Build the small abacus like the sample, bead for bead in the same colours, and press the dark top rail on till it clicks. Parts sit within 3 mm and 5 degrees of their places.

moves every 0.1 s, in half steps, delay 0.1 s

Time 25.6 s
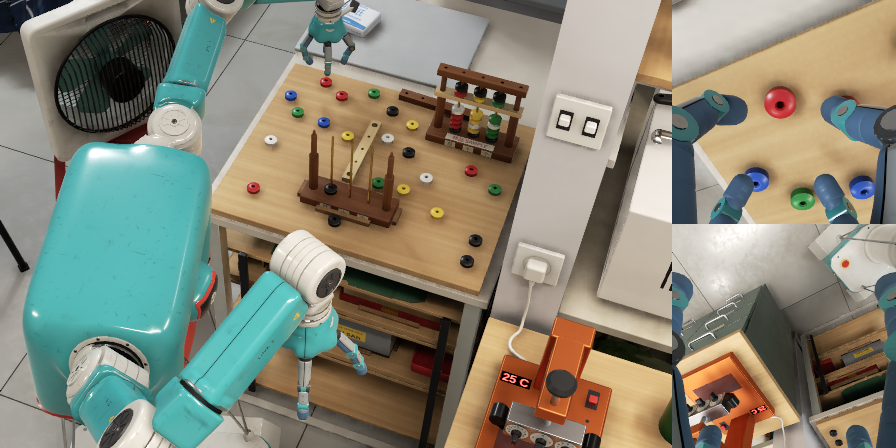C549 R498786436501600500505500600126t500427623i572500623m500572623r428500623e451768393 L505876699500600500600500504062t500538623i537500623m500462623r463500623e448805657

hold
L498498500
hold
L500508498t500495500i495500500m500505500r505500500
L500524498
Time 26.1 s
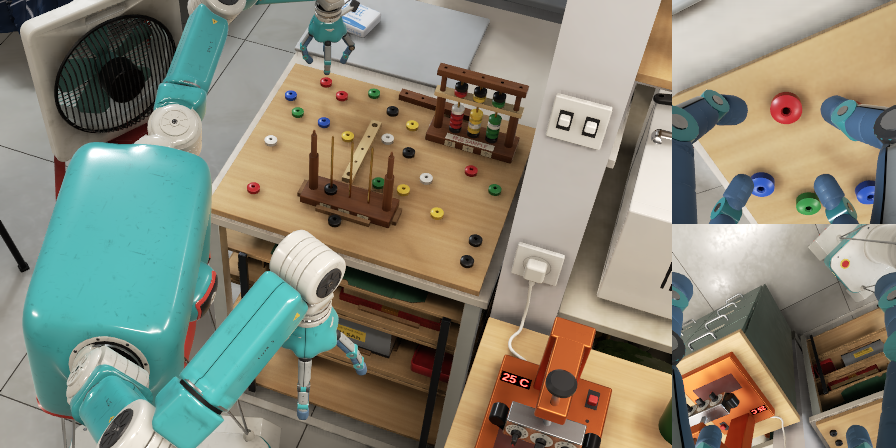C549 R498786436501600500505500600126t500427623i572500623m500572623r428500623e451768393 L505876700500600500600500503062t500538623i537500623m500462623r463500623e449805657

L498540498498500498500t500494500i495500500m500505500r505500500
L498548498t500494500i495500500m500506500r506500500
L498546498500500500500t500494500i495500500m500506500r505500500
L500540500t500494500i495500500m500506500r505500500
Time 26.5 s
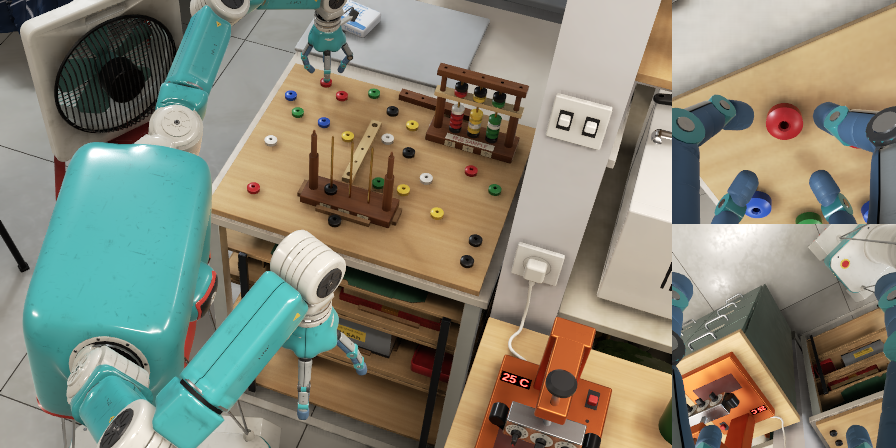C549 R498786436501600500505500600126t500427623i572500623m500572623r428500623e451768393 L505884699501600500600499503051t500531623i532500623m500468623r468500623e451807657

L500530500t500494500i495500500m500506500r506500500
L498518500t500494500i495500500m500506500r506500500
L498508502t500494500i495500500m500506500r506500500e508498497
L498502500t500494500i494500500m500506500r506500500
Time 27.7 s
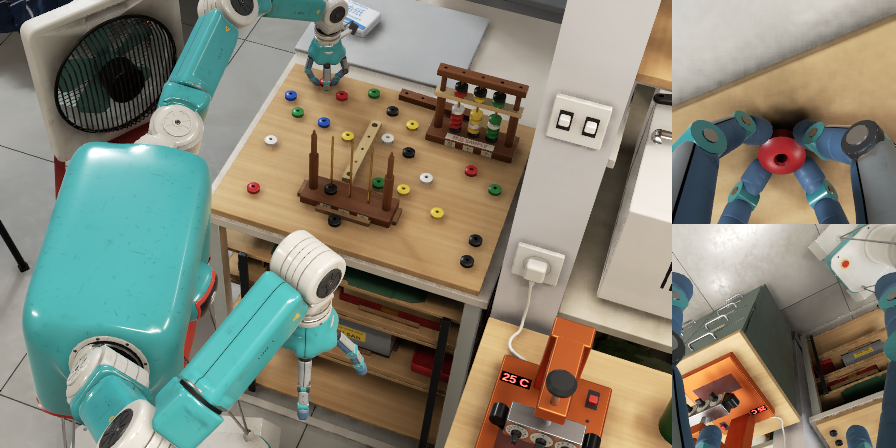C549 R498786436501600500505500600126t500427623i572500623m500572623r428500623e451768393 L505892699500600500600500503023t500517623i519500623m500480624r482500623e454809657

L499468490500498500500m500511496
L499452480
L501442464500496500500
L502440440500492500500
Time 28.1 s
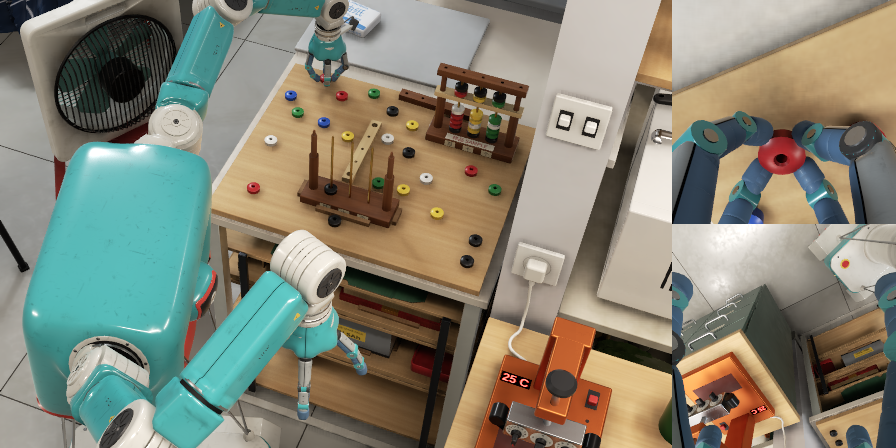C549 R498786436501600500505500600126t500427623i572500623m500572623r428500623e451768393 L506886697500600500600500504022t500516623i518500623m500481624r483500623e450806657

L502440422498490500500
L503442414498490500500
L503444414500490500500
L503444412500488500500
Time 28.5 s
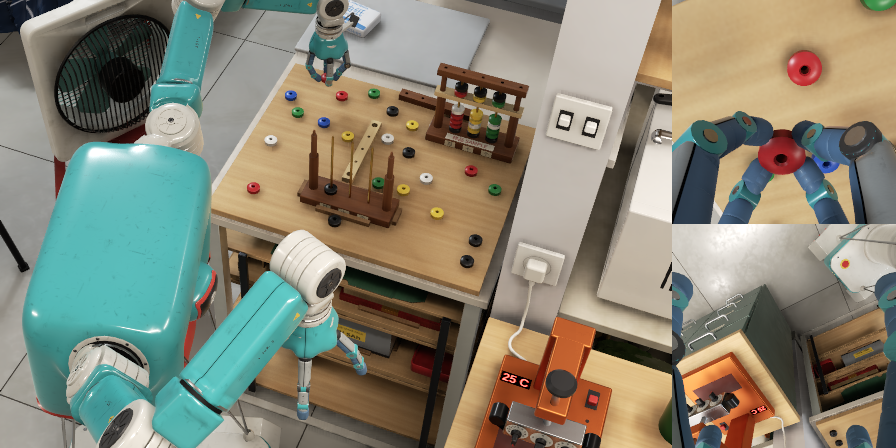C549 R497786436501600500505500600126t500427623i572500623m500572623r428500623e451768393 L506874682501600500599499510022t500516623i518500623m500481624r483500623e439803658

L501444411500488500500
L501444411498488500500
L503444412498488502500e496506501
L503444412500490502500e506504501
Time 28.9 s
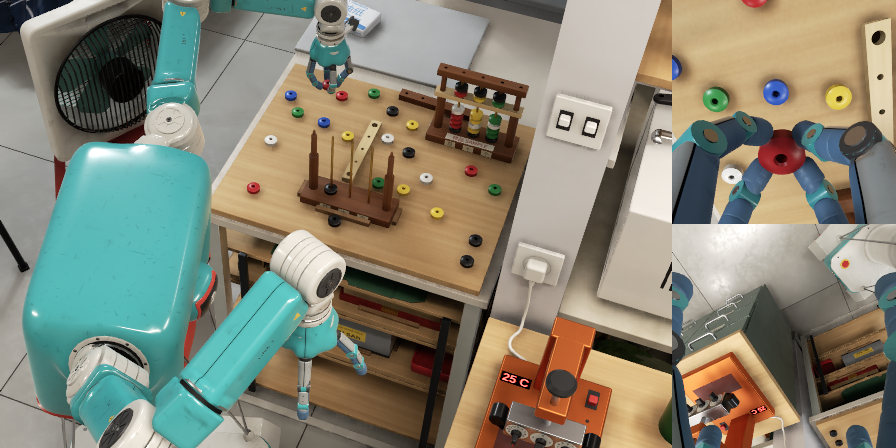C549 R498786436501600500505500600126t500427623i572500623m500572623r428500623e451768393 L507862663501600500598499519022t500516623i518500623m500481624r483500623e433802658

L503444412500490500500
L501446411498488500500
L503444412498488500500
L503444412500490502500
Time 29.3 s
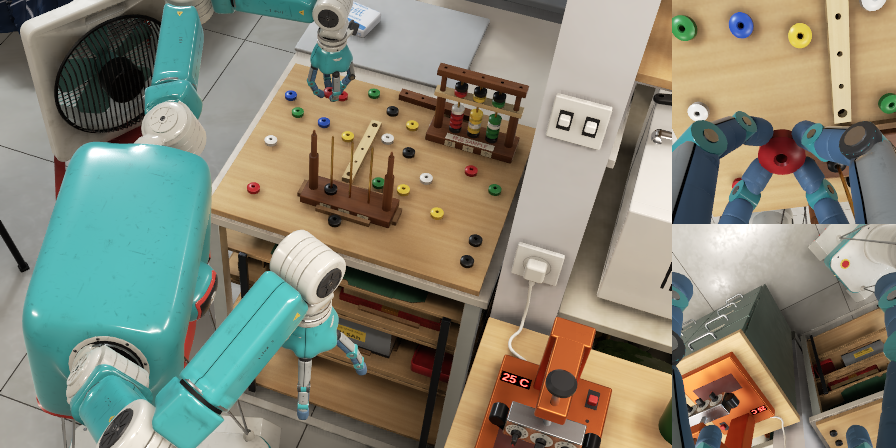C549 R497786436501600500505500600126t500427623i572500623m500572623r428500623e451768393 L507850643501600500596499527022t500516623i518500623m500481624r483500623e435802658

L503446412500490502500
L503448410500488500500
L503460414498488500500
L502478422498490500500
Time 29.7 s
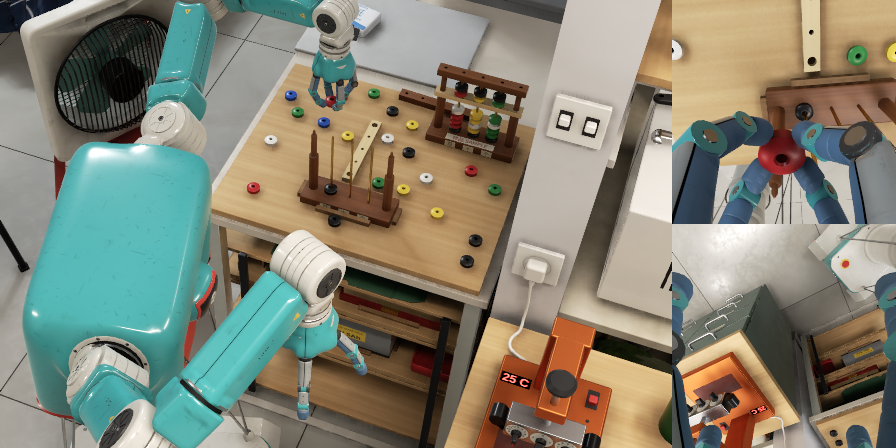C549 R498786436501600500505500600126t500427623i572500623m500572623r428500623e451768393 L508839624501600501594499534022t500516623i518500623m500481624r483500623e443798656

L500494437500492500500
L500504454500494500500
L500506472
hold
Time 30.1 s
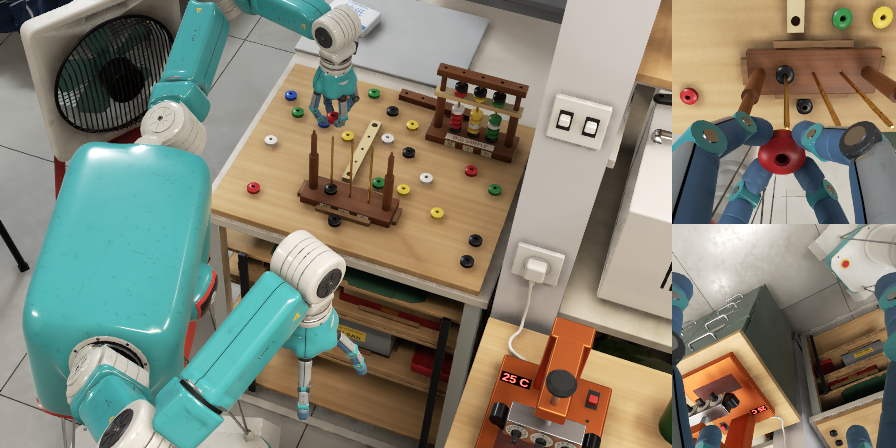C549 R498786436501600500505500600126t500427623i572500623m500572623r428500623e451768393 L508837610501600500592499540022t500516623i518500623m500481624r483500623e451795654

hold
hold
L500516502
L500534502
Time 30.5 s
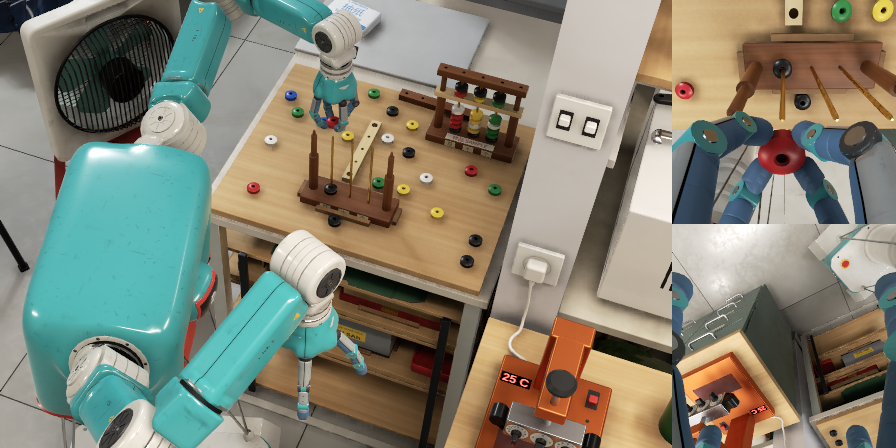C549 R498786436501600500505500600126t500427623i572500623m500572623r428500623e451768393 L508837608501600500591499540022t500516623i518500623m500481624r483500623e452795653

L498534502
L498524502
L500518502
L500518500
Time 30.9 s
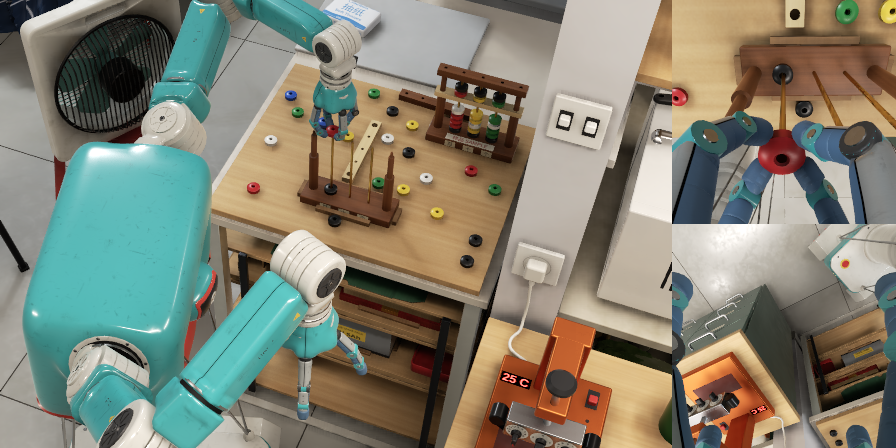C549 R498786436501600500505500600126t500427623i572500623m500572623r428500623e451768393 L508844609500600500591500541022t500516623i518500623m500481624r483500623e451796654

L498524500
L498536500
L498558500
L498574500
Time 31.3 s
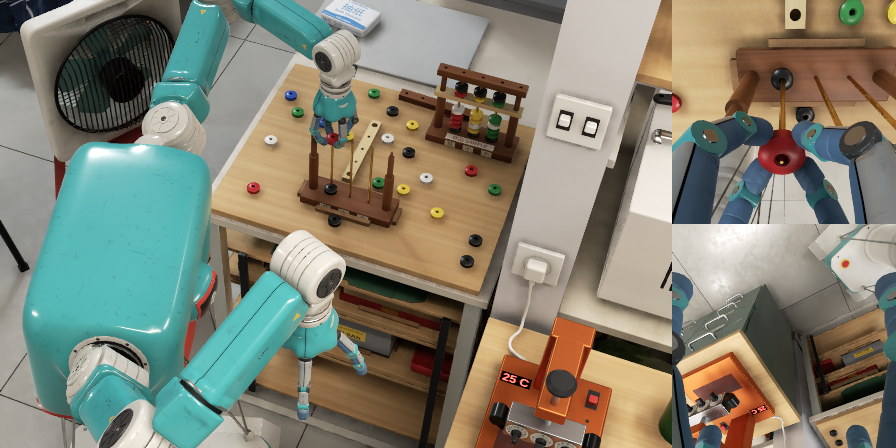C549 R498786436501600500505500600126t500427623i572500623m500572623r428500623e451768393 L508851609500600500591500540022t500516623i518500623m500481624r483500623e451797654

L498570500
L498554500
L500530500
hold
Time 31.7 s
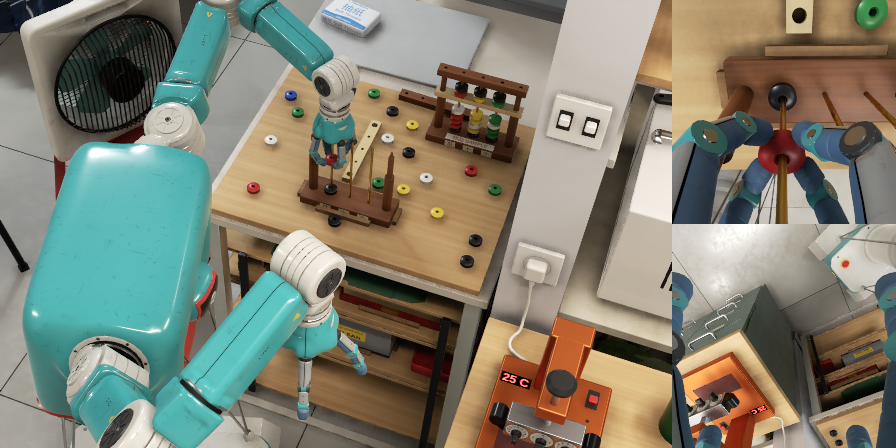C549 R498786436501600500505500600126t500427623i572500623m500572623r428500623e451768393 L508865609500600500591500540022t500516623i518500623m500481624r483500623e453800655

L498498500
hold
Lm499512494
hold
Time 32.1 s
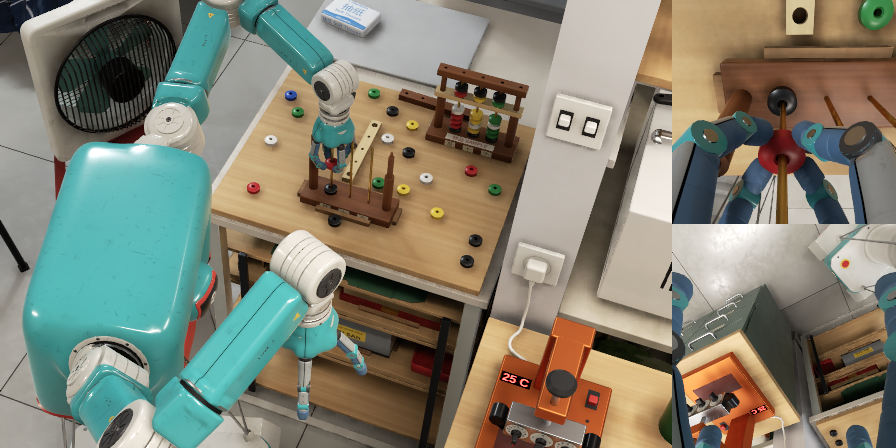C549 R498786436501600500505500600126t500427623i572500623m500572623r428500623e451768393 L508867609500600500591500540022t500516623i518500623m500481624r483500623e453800655

Lt500497499i496500499m500506498r504500499
Lt500499500i500500501m500500501r500500501
Lt500501500i501500500m500498501r498500500
Lt500503500i503500500m500497500r497500500
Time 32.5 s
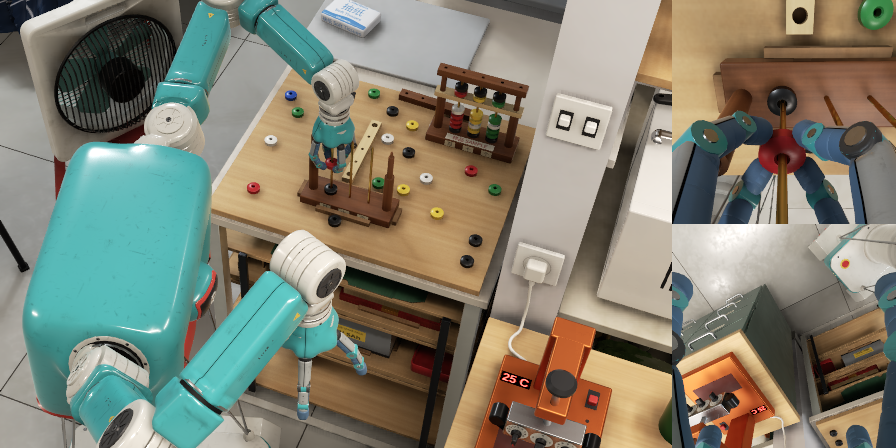C549 R498786436501600500505500600126t500427623i572500623m500572623r428500623e451768393 L508867609501600500591500540023t500517624i519500624m500480624r482500624e453800655

Lt500504499i504500499m500496499r496500499
Lt500509499i508500499m500493499r493500499
Lt500516499i515500499m500486499r485500499
Lt500517500i515500500m500485499r484500500
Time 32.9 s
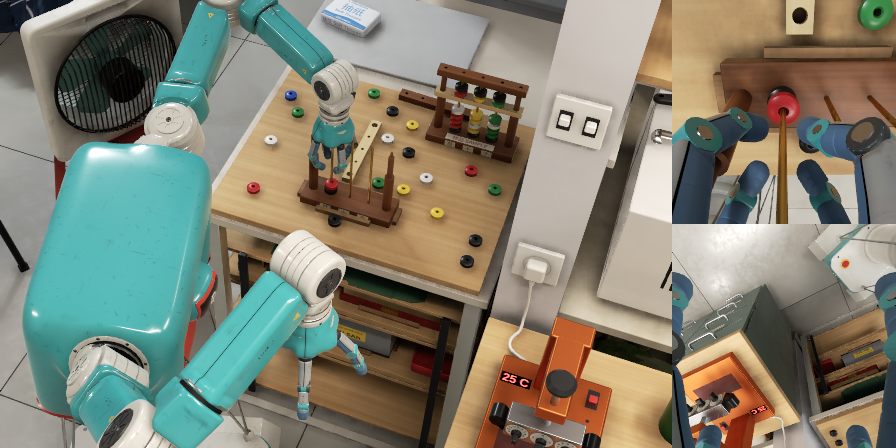C549 R498786436501600500505500600126t500427623i572500623m500572623r428500623e451768393 L508867609501600500591500540032t500521623i523500623m500476624r478500623e453800655

Lt500512500
Lm500494500
hold
hold
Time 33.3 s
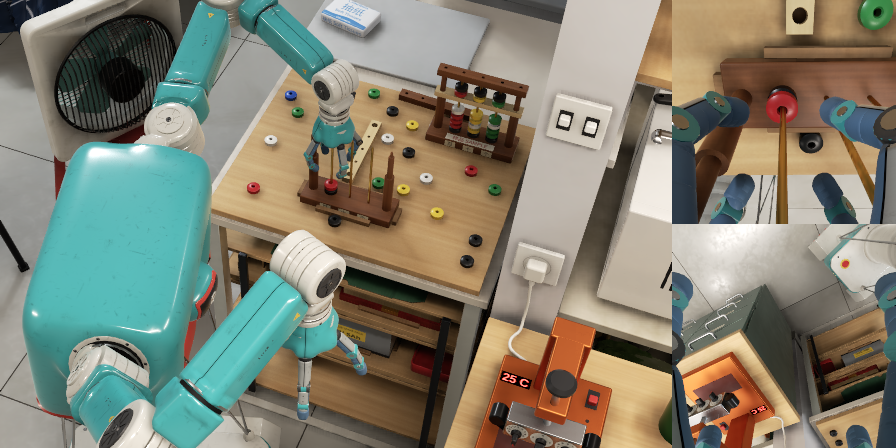C549 R498786436501600500505500600126t500427623i572500623m500572623r428500623e451768393 L508867609501600500591500540062t500538623i537500623m500462623r463500623e453800655

hold
hold
L500490500
L500478500
L500460502
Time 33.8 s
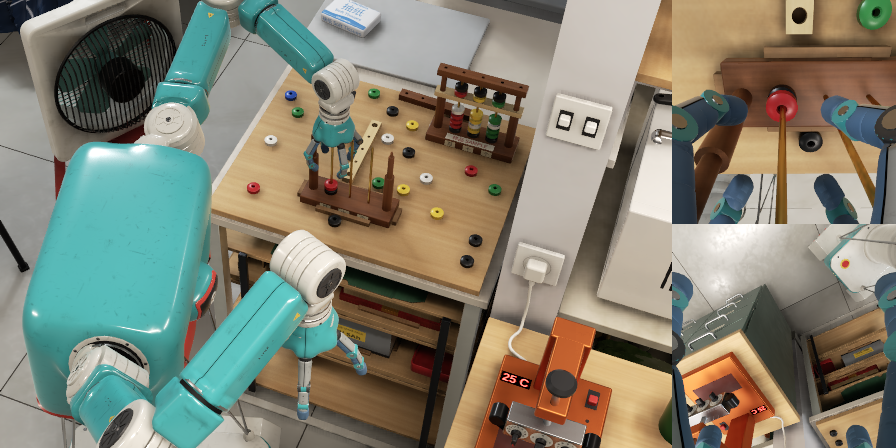C549 R498786436501600500505500600126t500427623i572500623m500572623r428500623e451768393 L509866609501600500591500540063t500538623i537500623m500462623r463500623e453800655

L498442502
L498420500
L500402500
L502400518
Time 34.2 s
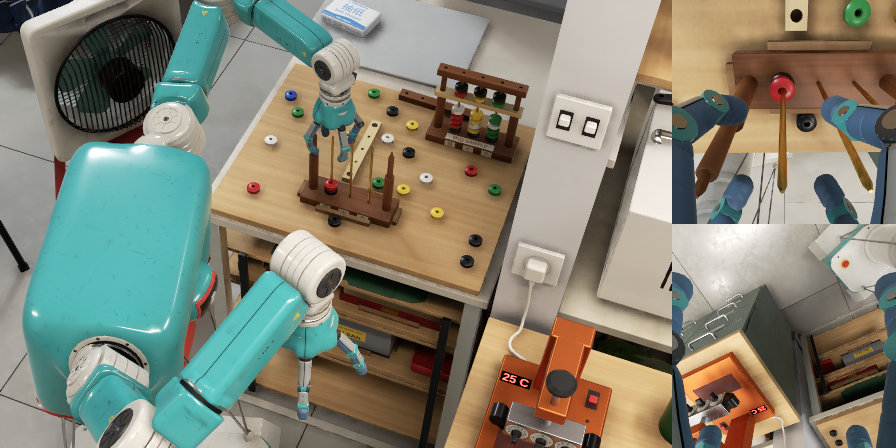C549 R498786436501600500505500600126t500427623i572500623m500572623r428500623e451768393 L508852609501600500591499540063t500538623i537500623m500462623r463500623e451798655

L502414549
L504444577
L504480593
L506514598
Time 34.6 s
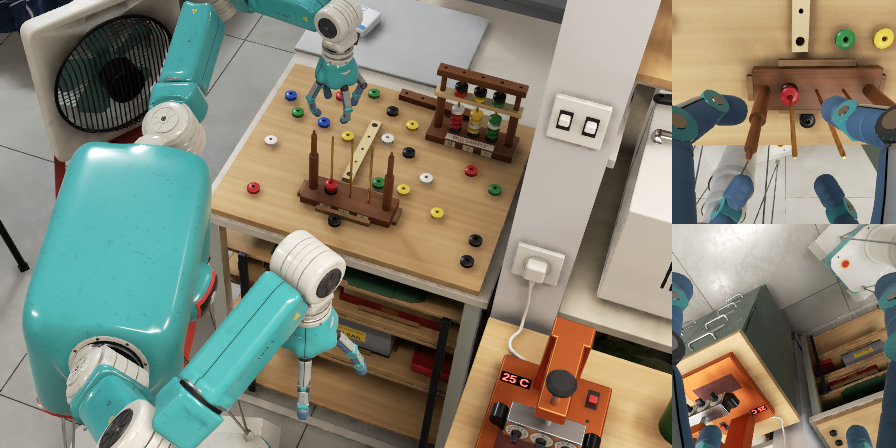C549 R497786436501600500505500600126t500427623i572500623m500572623r428500623e451768393 L509837621501600500591499540063t500538623i537500623m500462623r463500623e447797655

L506540596500498502500
L506554594
L504558593
L504556591
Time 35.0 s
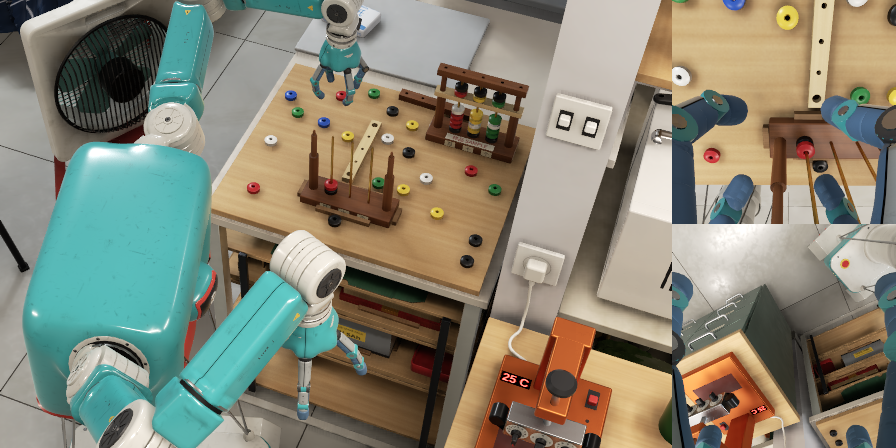C549 R498786436501600500505500600126t500427623i572500623m500572623r428500623e451768393 L511846642499600499591501541063t500538623i537500623m500462623r463500623e441799657

L504556591
L505558589
L506556592
L506556592
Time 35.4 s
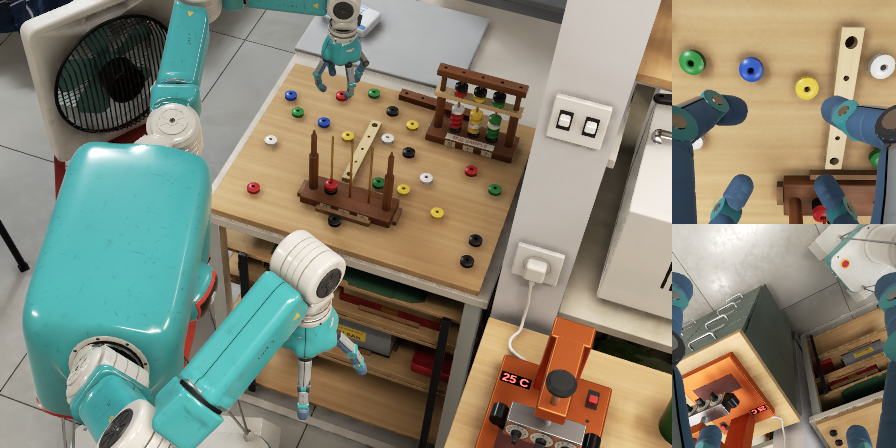C549 R498786436501600500505500600126t500427623i572500623m500572623r428500623e451768393 L512859661499600499591501541063t500538623i537500623m500462623r463500623e440801657

L504556591
L503552585
L503544573e535510496
L503534557e533508496
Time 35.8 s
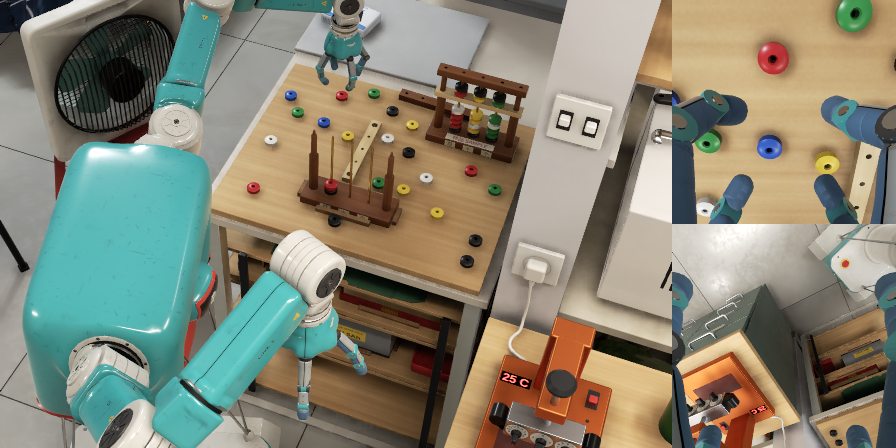C549 R498786436501600500505500600126t500427623i572500623m500572623r428500623e451768393 L514871680499600499591501541063t500538623i537500623m500462623r463500623e445803657

L505522541e529506496
L499514526
L500504512
hold
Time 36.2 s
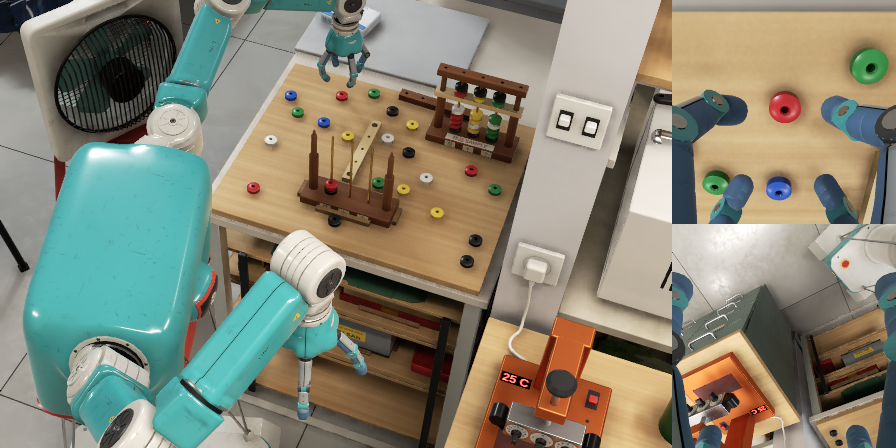C549 R498786436501600500505500600126t500427623i572500623m500572623r428500623e451768393 L515876688500600499591501541063t500538623i537500623m500462623r463500623e451804656

hold
hold
hold
L498514498t500496500i496500500m500504500r504500500
L499534496t500495500i495500500m500505500r505500500
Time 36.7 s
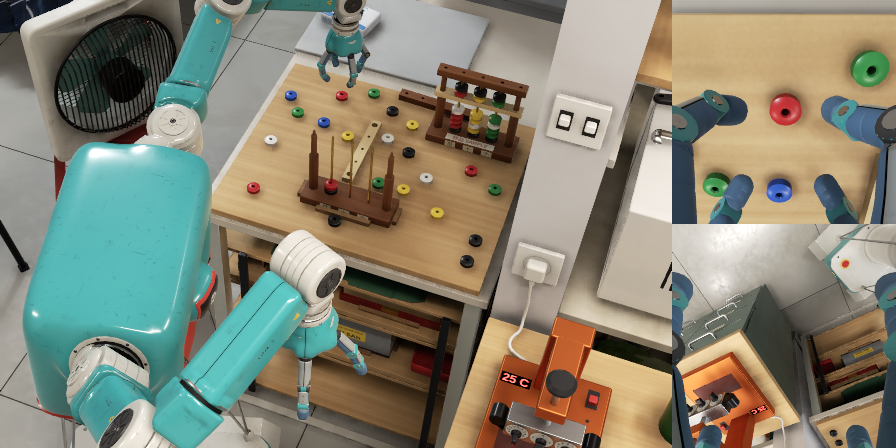C549 R498786436501600500505500600126t500427623i572500623m500572623r428500623e451768393 L515876688500600500591500541063t500538623i537500623m500462623r463500623e452805656

L498546498t500495500m500505500r505500500
L498546498502500498500t500495500i495500500m500505500r505500500
L498542498t500495500i495500500m500505500r505500500
L498534500t500495500i495500500m500505500r505500500
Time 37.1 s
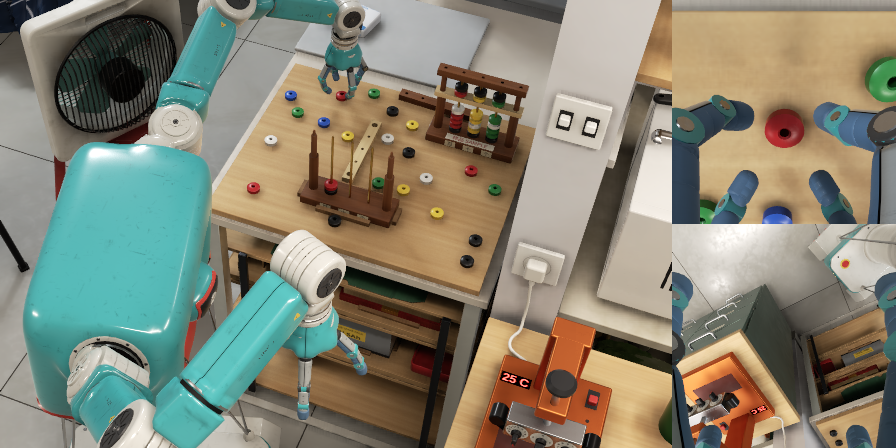C549 R498786436501600500505500600126t500427623i572500623m500572623r428500623e451768393 L515886688500600500591500541051t500532623i532500623m500468623r468500623e454806656

L500522502t500495500i495500500m500505500r505500500
L500512500t500495500i495500500m500505500r505500500
L500506500t500495500i495500500m500506500r505500500
L498504500t500495500i495500500m500506500r505500500
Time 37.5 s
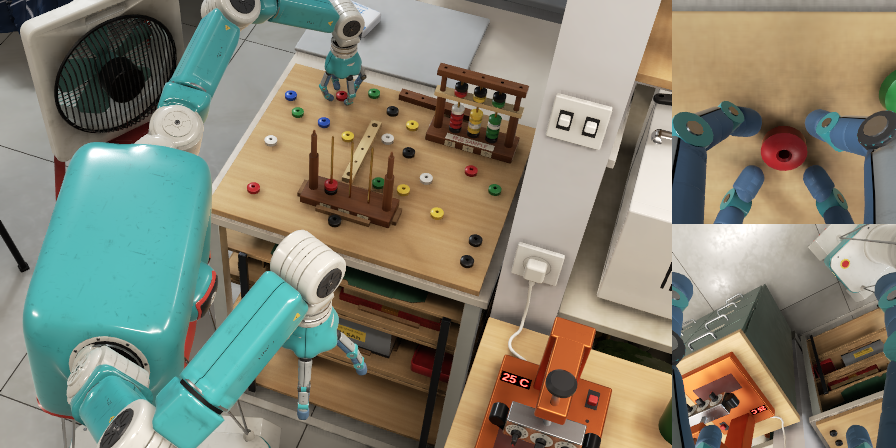C549 R498786436501600500505500600126t500427623i572500623m500572623r428500623e451768393 L515891688500600500591500541039t500525623i526500623m500473623r474500623e455808656

Lt500495500i495500500m500506500r505500500
Lt500495500i495500500m500506500r505500500
Lt500495500i495500500m500506500r505500500
Lt500495500i495500500m500506500r505500500
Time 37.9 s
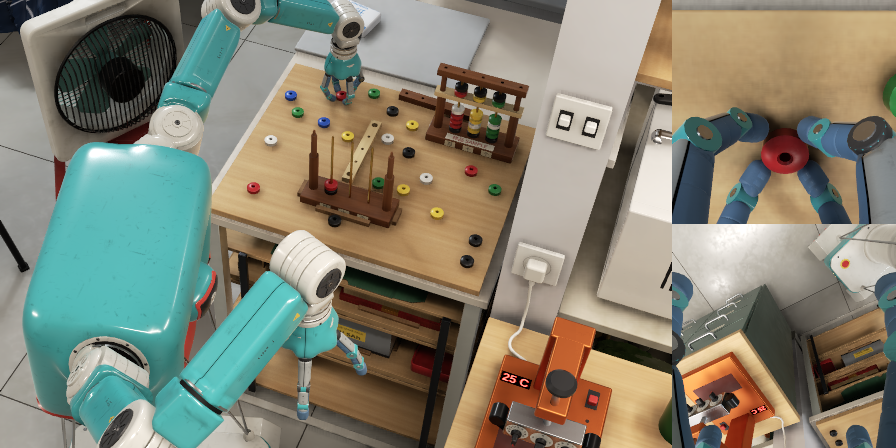C549 R498786436501600500505500600126t500427623i572500623m500572623r428500623e451768393 L514892688500600500591500541027t500520623i521500623m500479624r479500623e456808656

Lt500495500i495500500m500506499r505500500
L500496500t500501500i495500500m500502499r501500500
L500488498t500497498i495500498m500507497r505500498
L499476494t500493496i491500495m500511495r510500495
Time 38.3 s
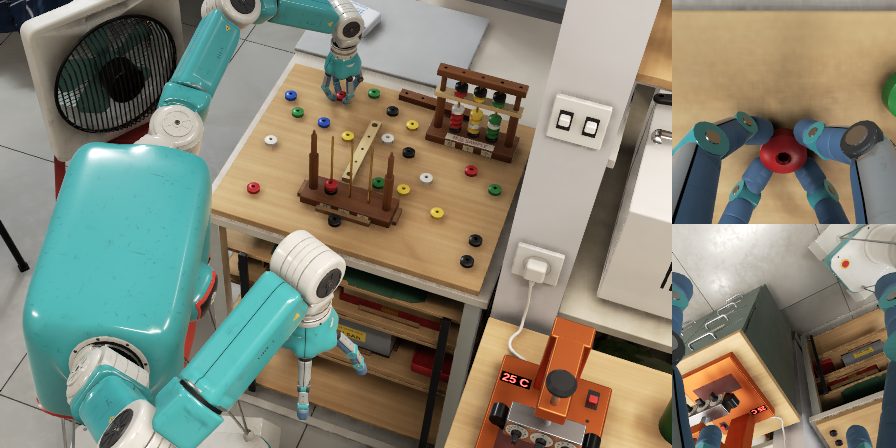C549 R498786436501600500505500600126t500427623i572500623m500572623r428500623e451768393 L515892688500600500591500541024t500518624i518500624m500481624r481500624e456808656

L498458486i492500496m500510496
L497446475i493500496
L494438453r509500496
L493434433
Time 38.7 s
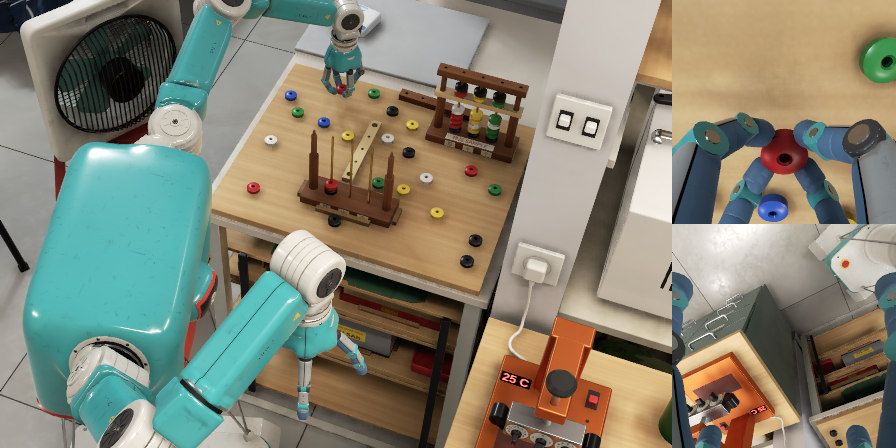C549 R498786436501600500505500600126t500427623i572500623m500572623r428500623e451768393 L514882684500600501591499541022t500517623i517500623m500482623r482500623e451806657

L494434421t500494498
L493436416
L493436414498500502500
L493436414
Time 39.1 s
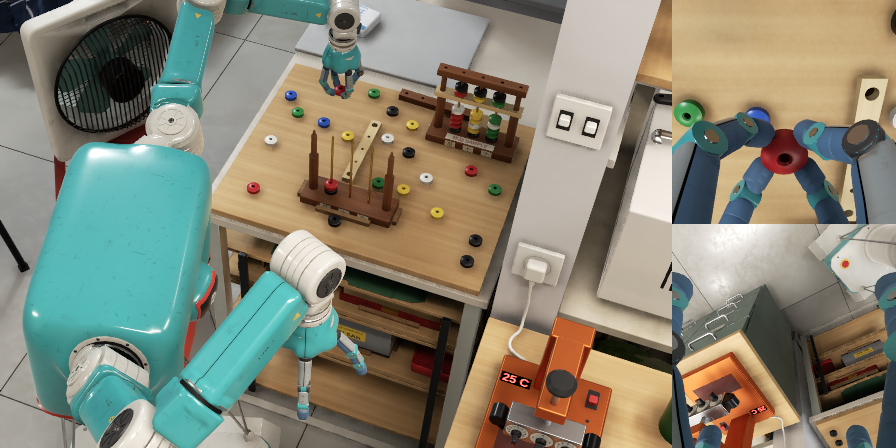C549 R498786436501600500505500600126t500427623i572500623m500572623r428500623e451768393 L513869666501600501591499541022t500517623i517500623m500482623r482500623e442802658

L493438412
L493438414
L493438414
L493438414
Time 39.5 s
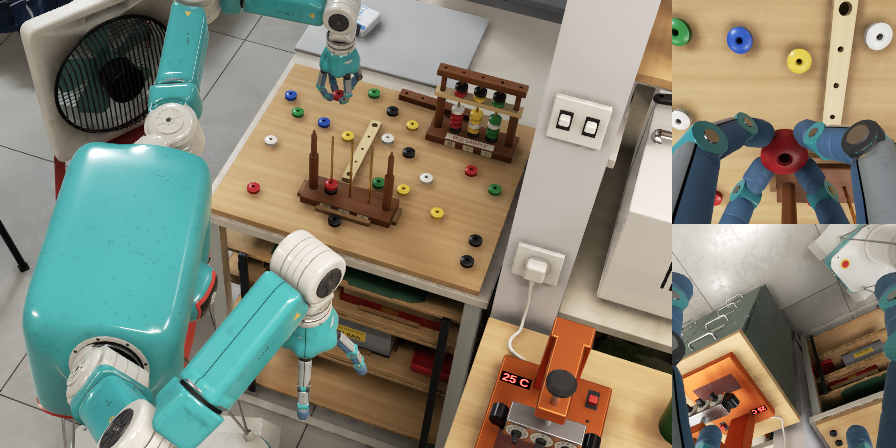C549 R498786436501600500505500600126t500427623i572500623m500572623r428500623e451768393 L511855648500600500591500541022t500517623i517500623m500482623r482500623e439801657

L493438414
L495436415
L493440412
L493446412
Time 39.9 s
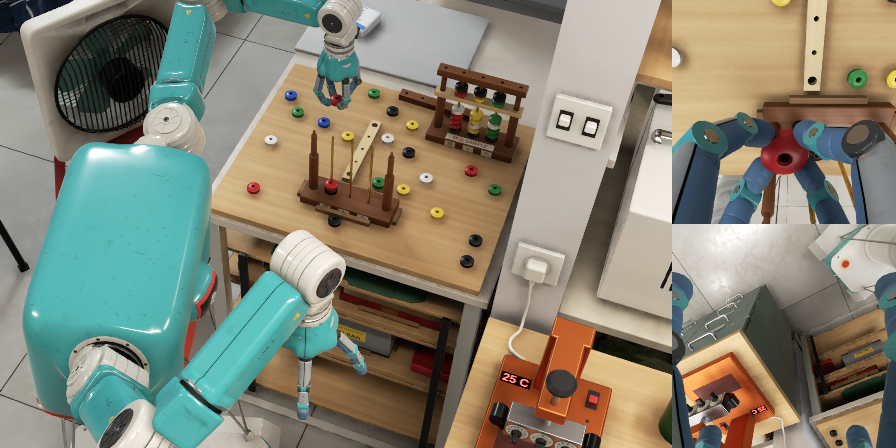C549 R498786436501600500505500600126t500427623i572500623m500572623r428500623e451768393 L510842629500600500591500541022t500517623i517500623m500482623r482500623e442799657

L492464418
L493482429e532484488
L495498445e524484489
L497504461
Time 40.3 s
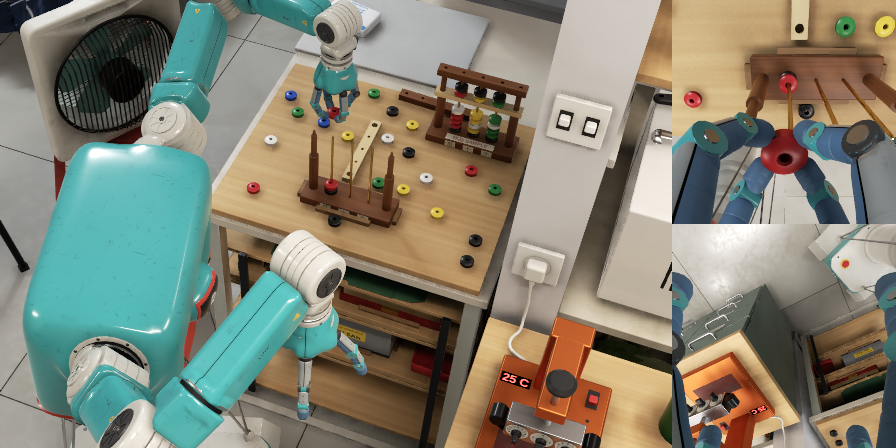C549 R498786436501600500505500600126t500427623i572500623m500572623r428500623e451768393 L508836612500600500591500541022t500517623i517500623m500482623r482500623e449796654

L496504481t500494497i493501497m499509496r509501496
L499500496
Li493501497m499508496r509501496
Li493501497m499508497r509501496
L500502500i493501497m499508497r509501496
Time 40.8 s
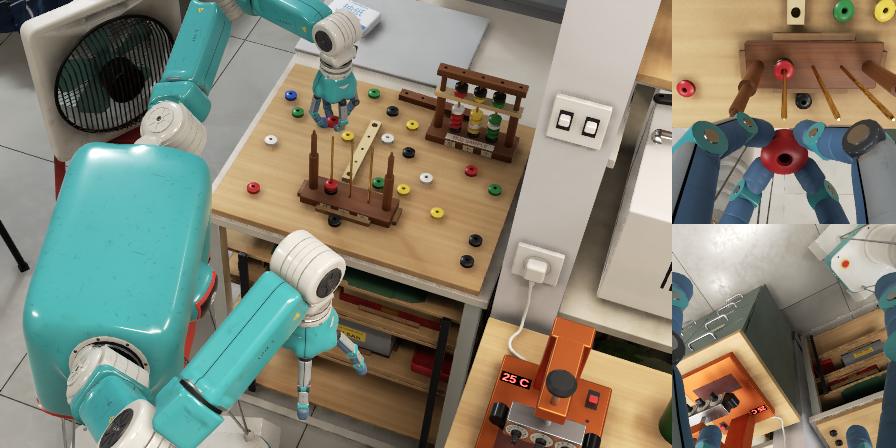C549 R498786436501600500505500600126t500427623i572500623m500572623r428500623e451768393 L508837609500600500591500541022t500517623i517500623m500482623r482500623e452795653

L498518502i493501497m499508497r509501496
L498534502500500498500i493501498m499509497r509501496
L498534502i493501498m499509497r509501496
L500524502498500498500i493501497m499509496r509501495
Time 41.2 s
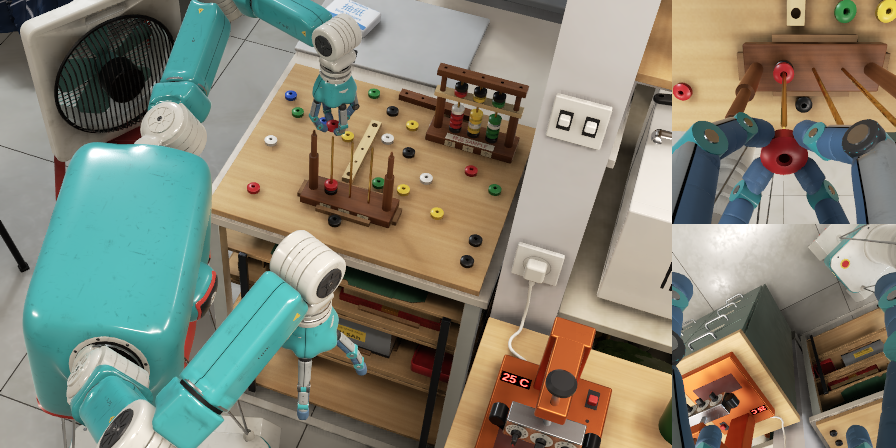C549 R498786436501600500505500600126t500427623i572500623m500572623r428500623e451768393 L508841609500600500591500541022t500517623i517500623m500482623r482500623e451796654

L498518500i493501497m499508497r509501496
L498518500i493501496m499508496r509501496
L498526500i493501496m499508496r509501496
L498538500i493502496m499508496r509501496
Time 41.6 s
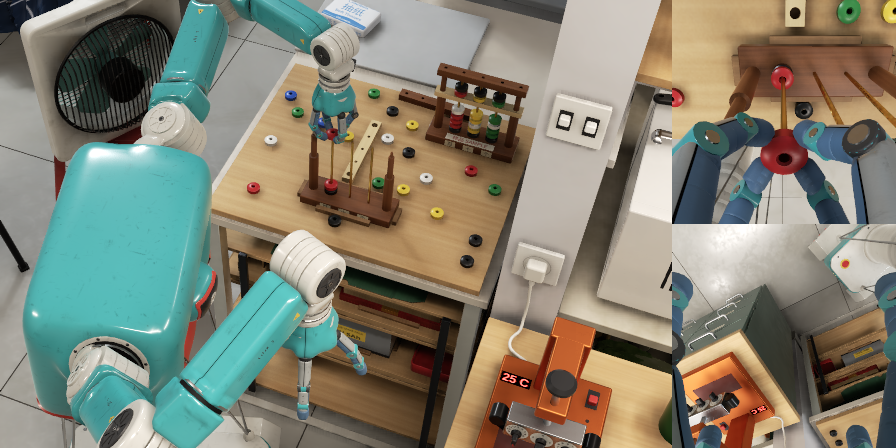C549 R498786436501600500505500600126t500427623i572500623m500572623r428500623e451768393 L508846609501600499591499541022t500517623i517500623m500482624r482500623e450797654

L498558500i493502497m499508497r509501496
L500572500i493502497m499508497r509502496
L498570500i493502497m499508497r509502496
L498554500i493502497m499508497r509502496
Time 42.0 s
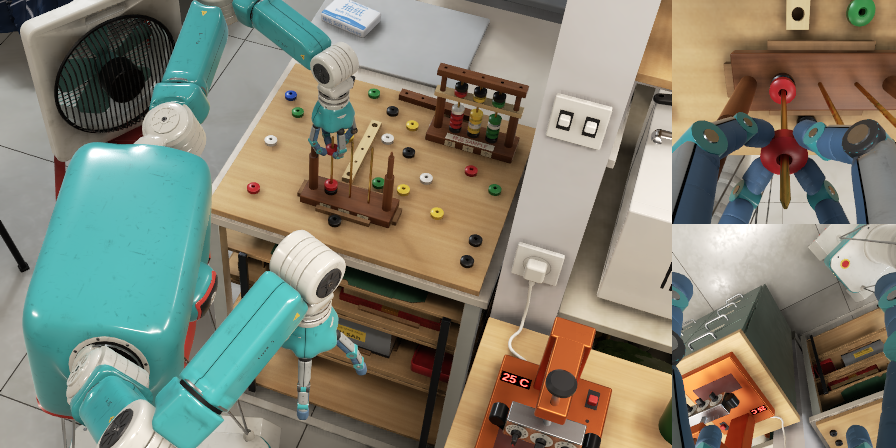C549 R498786436501600500505500600126t500427623i572500623m500572623r428500623e451768393 L508859609501600499591499541022t500517623i517500623m500482623r482500623e451799655

L498530500i493502497m499508497r509502496
Li493502497m499508497r509502496
Li493502497m499508497r509502496
Li493502497m499508497r509502496
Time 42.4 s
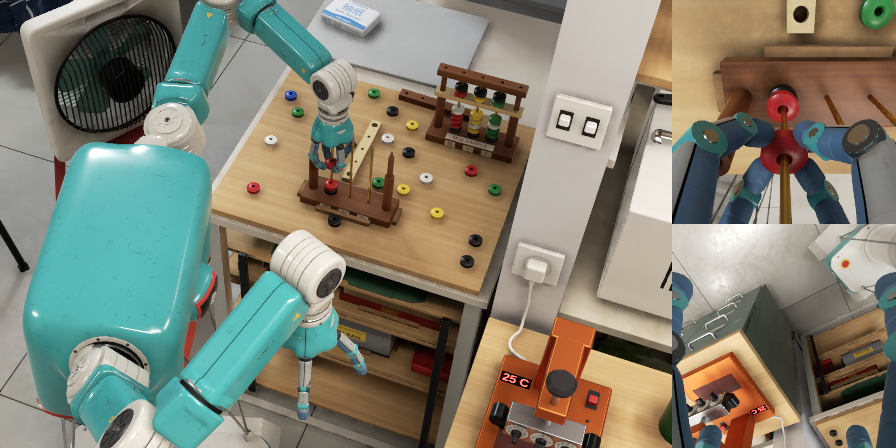C549 R498786436501600500505500600126t500427623i572500623m500572623r428500623e451768393 L508867609501600499591499541022t500517623i517500623m500482623r482500623e452800655

Lt500495498i495501498m499506498r507501497
Lt500498499i498500499m500502499r502500499
Lt500501500i501500500m500499500r499500500
Lt500502500i502500500m500498500r498500500
Lt500503500i503500500m500497500r497500500
Lt500504500i504500500m500496500r496500500
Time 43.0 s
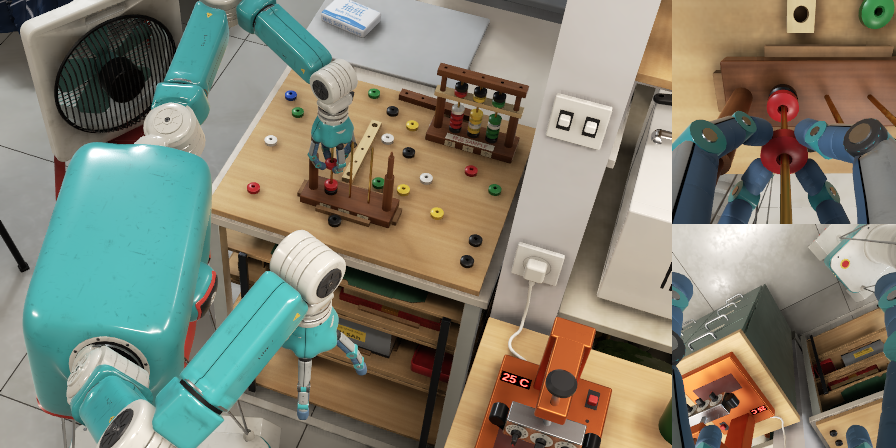C549 R498786436501600500505500600126t500427623i572500623m500572623r428500623e451768393 L508867609501600499591499541025t500518623i519500623m500480624r480500623e452800655

Lt500512500i512500500m500488500r488500500
Lt500517500i517500500m500484500r484500500
hold
Lr491500500
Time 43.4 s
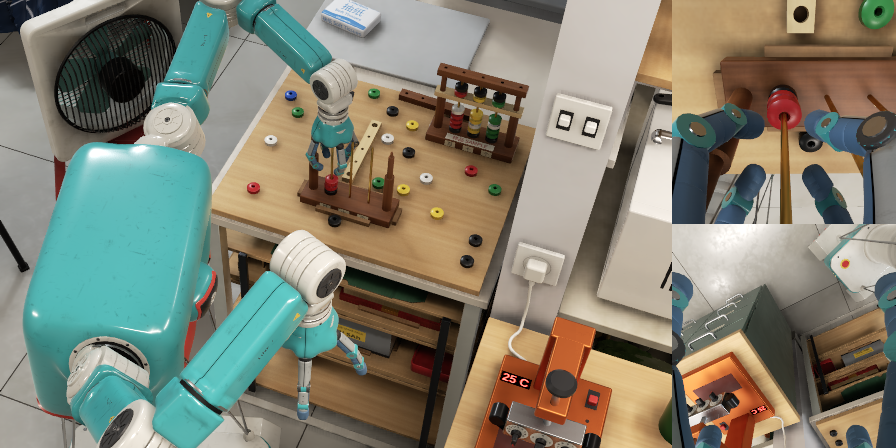C549 R498786436501600500505500600126t500427623i572500623m500572623r428500623e451768393 L508867609501600499591499541045t500529623i528500623m500471624r471500623e452800655

hold
hold
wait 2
L500496502
L500484502
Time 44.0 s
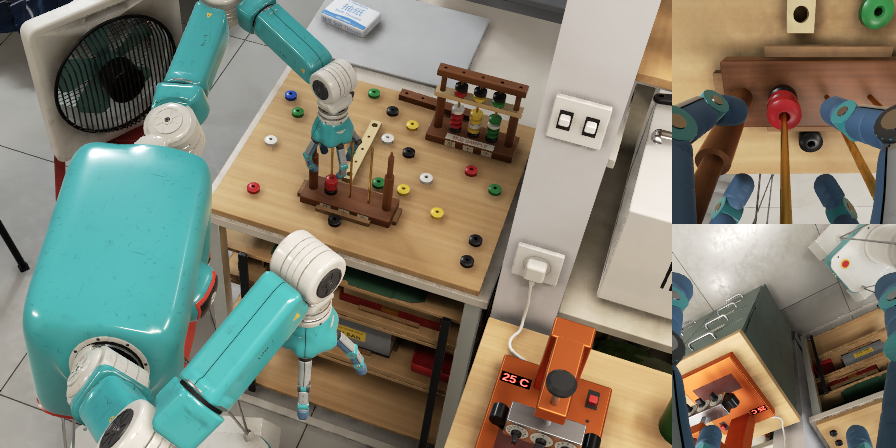C549 R498786436501600500505500600126t500427623i572500623m500572623r428500623e451768393 L508867609501600499591499541061t500537623i537500623m500463624r463500623e452800655

L498470500
L498452498
L500436500
L502416502
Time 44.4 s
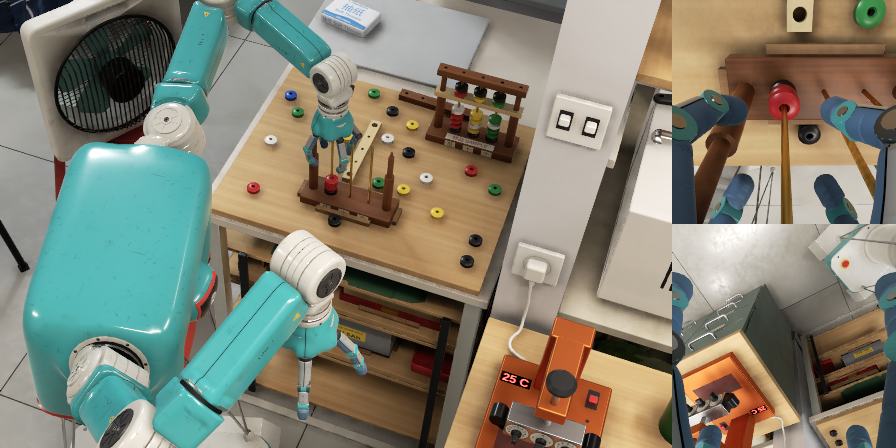C549 R498786436501600500505500600126t500427623i572500623m500572623r428500623e451768393 L508861609501600499591499541061t500537623i537500623m500463624r463500623e451799655

L503404504500498500500
L516410514500486500500
L531426524500474500500
L540450531502468500500e522484489
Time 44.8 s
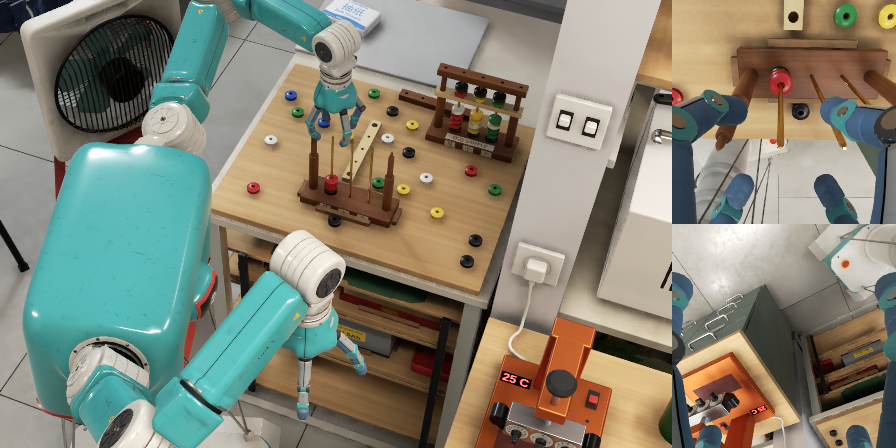C549 R497786436501600500505500600126t500427623i572500623m500572623r428500623e451768393 L510843610502600499589499545061t500537623i537500623m500463624r463500623e451797654

L542470534502466502500
L544486536500466500500
L544500538500466500500
L544510536502466500500
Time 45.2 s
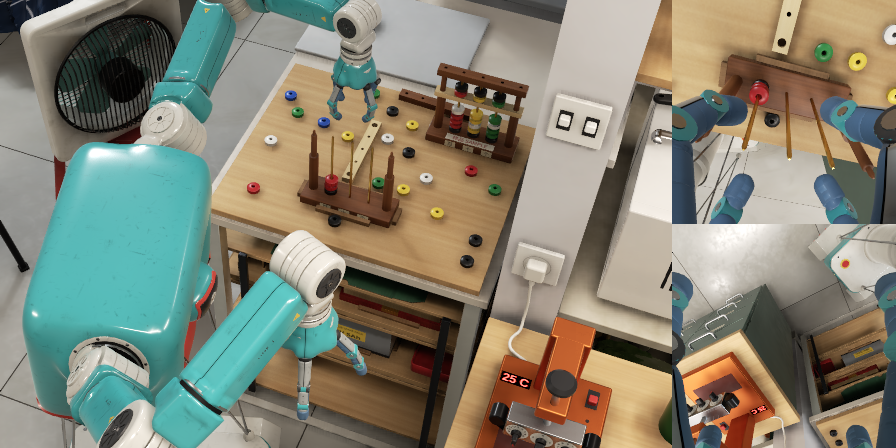C549 R498786436501600500505500600126t500427623i572500623m500572623r428500623e451768393 L519835617501600500575500566061t500537623i537500623m500463624r463500623e455795652

L542520536502464500500
L542532534500464500500
L542542536500466500500
L542554536500466500500
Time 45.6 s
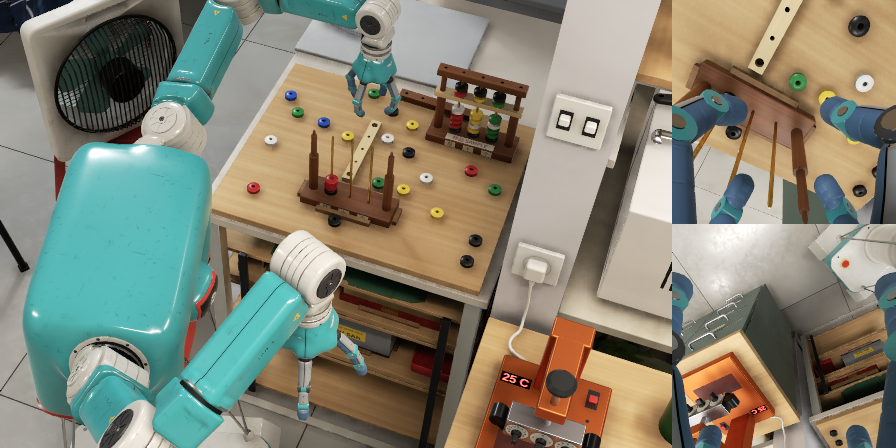C549 R498786436501600500505500600126t500427623i572500623m500572623r428500623e451768393 L529840625500600500555500583061t500537623i537500623m500463624r463500623e461795651

L542564536500466498500
L542570536502466498500
L544572536502466500500
L544572534500466500500e540518485
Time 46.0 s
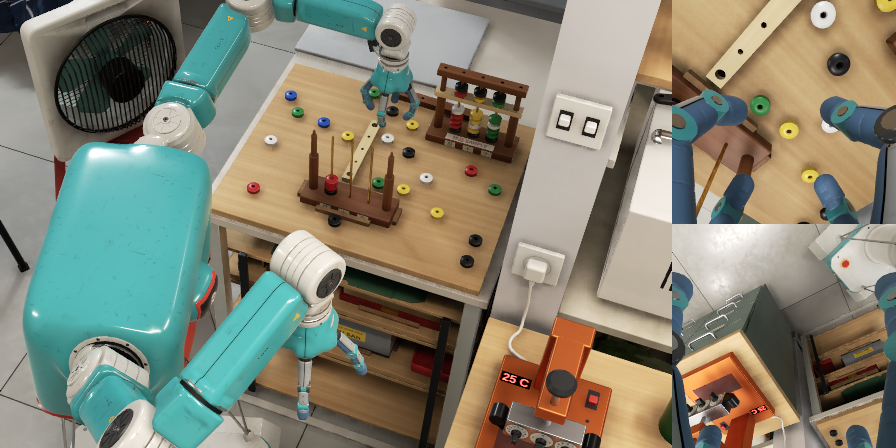C549 R498786436501600500505500600126t500427623i572500623m500572623r428500623e451768393 L538854633500600500532500595061t500537623i537500623m500463624r463500623e467799649

L542572534500466500500e540520483
L536562531500470498500
L529552526500474498500
L522536519500480500500
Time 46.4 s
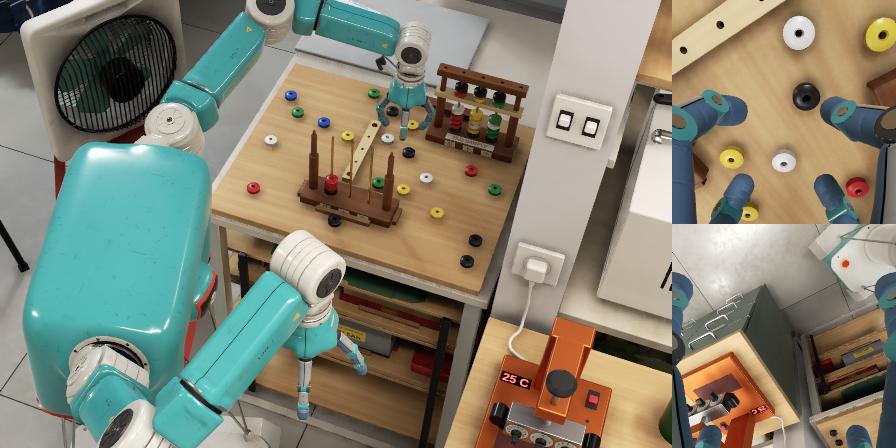C549 R498786436501600500505500600126t500427623i572500623m500572623r428500623e451768393 L547870640500600500508500600061t500537623i537500623m500463624r463500623e476803646

L514524514502486500500
L507512507
hold
hold
